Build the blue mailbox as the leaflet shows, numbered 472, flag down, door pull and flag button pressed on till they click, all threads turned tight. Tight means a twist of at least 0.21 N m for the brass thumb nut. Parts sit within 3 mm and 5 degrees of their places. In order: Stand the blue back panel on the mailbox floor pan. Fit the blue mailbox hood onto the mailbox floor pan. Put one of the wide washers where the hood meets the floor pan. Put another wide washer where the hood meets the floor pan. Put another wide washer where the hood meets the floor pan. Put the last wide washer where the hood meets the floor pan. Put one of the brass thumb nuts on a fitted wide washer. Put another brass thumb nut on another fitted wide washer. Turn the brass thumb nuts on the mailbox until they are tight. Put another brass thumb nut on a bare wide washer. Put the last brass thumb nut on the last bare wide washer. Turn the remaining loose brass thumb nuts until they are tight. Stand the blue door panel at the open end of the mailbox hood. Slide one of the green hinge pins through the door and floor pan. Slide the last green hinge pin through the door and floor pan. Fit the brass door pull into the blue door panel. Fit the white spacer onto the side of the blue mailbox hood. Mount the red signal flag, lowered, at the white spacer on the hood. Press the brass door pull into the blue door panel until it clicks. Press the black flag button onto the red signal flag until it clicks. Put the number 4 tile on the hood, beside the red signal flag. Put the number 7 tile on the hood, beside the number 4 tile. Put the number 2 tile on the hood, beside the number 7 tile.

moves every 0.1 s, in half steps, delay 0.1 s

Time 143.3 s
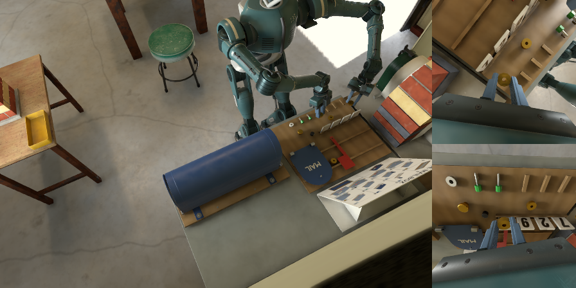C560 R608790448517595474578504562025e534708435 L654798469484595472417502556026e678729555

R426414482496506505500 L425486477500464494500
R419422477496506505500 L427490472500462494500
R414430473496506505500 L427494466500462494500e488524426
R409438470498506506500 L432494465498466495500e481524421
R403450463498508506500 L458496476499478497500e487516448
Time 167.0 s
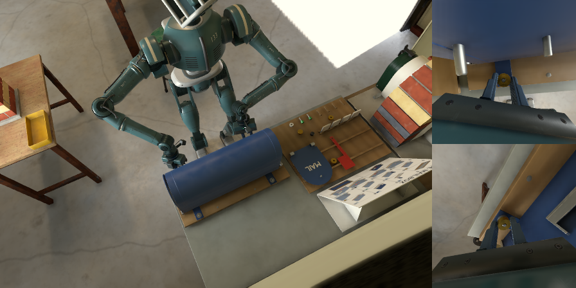C560 R431809381513596473593479469027e364721420 L522810422523592468403521490027e567749486

R500500500497486503507 L499500502498486506507
R500500500495472507500 L499500502495474509500
R500500500497466509500 L499500502493468513500
R500500500497466509500 L501498498492466512500
R500500500497466509500 L503500499492466512500
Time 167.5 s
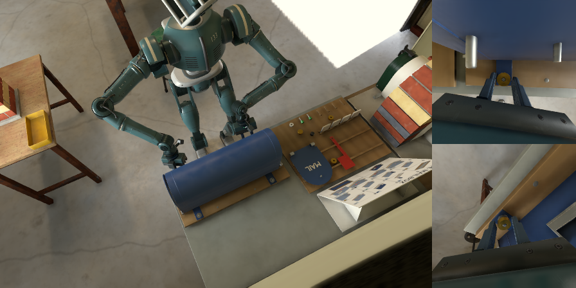C560 R431810381513595473598484491034e364720420 L522810422523592468406512469034e566752488

R500500500494462511500 L500500500492462512500
R500500500492440516500 L500500500486442521500e492522510
R500500500489414524500e506484494 L500500500481418529500
R500500500488400528500 L503500499479404535500
R500500500487398529500 L501498498476402536500
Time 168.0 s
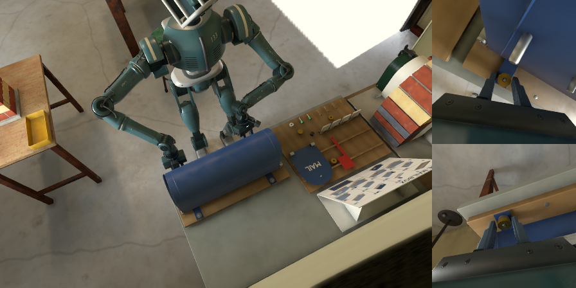C560 R431809381513595473586502551034e365717419 L522810422523592468440488421034e563760492

R500500500487398529500 L500500500477402534500e477544524
R500498500489412524490 L500500500481416529490
R500500500496480505500 L500500500495480507500
R500500500505556485500e497502501 L500500500511554481500
R500502500511594474500 L498500499520592467500
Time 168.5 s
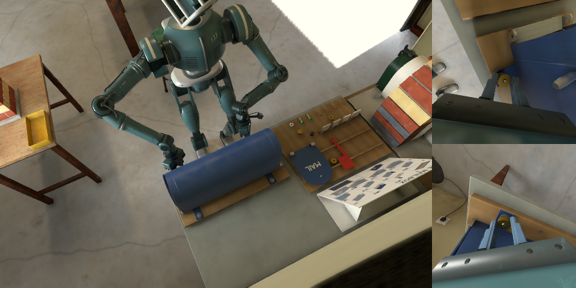C560 R431809381513595473555516582027e366716418 L522810422523592468481472406029e559766495

R500502500515602471500 L498500499524598464500e526452475
R500502500515604469500 L497500501524600464500
R500502500513604471500 L500502500523600466500
R500502500513602471500 L500502500523598466500
R502500501512596472500 L499502502520590467500e513458477
